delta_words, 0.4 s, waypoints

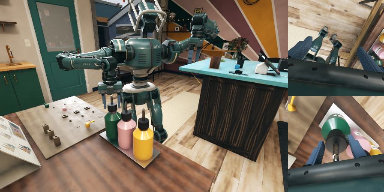R -157 318 638, 0 100 1, 98 -1 19, 57. L 289 113 827, 0 100 0, -61 0 -80, 110. Base. Camera 1307, 1 38 92, 100 -2 0

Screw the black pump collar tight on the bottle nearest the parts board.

R right 1 ccw 51 L down 1 tipaway 0 B500500500
